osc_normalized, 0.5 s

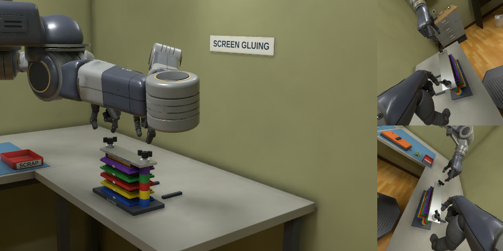R 336 -136 221, 0 0 -100, 26 97 0, 43, tips 15 8 119, 15 87 120, 6 44 74, -10 40 66, -22 40 59. L 367 139 190, -1 0 -100, -26 97 0, 42, tips 15 -7 119, 15 -86 120, 6 -44 74, -10 -40 66, -22 -39 59. Base. Camera -307 -1133 500, 61 77 -20, 79 -62 2

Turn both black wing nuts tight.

[0.001, -0.003, -0.069, 0.000, 0.000, 0.000, 0.11, 0.000, 0.000, 0.000, 0.000, 0.000, 0.000, 0.000, 0.000, 0.000, 0.000, 0.000, 0.000, 0.000, 0.000, 0.000, 0.001, 0.007, -0.008, 0.000, 0.000, 0.000, 0.12, 0.000, 0.000, 0.000, 0.000, 0.000, 0.000, 0.000, 0.000, 0.000, 0.000, 0.000, 0.000, 0.000, 0.000, 0.000, 0.000, 0.000, 0.000]
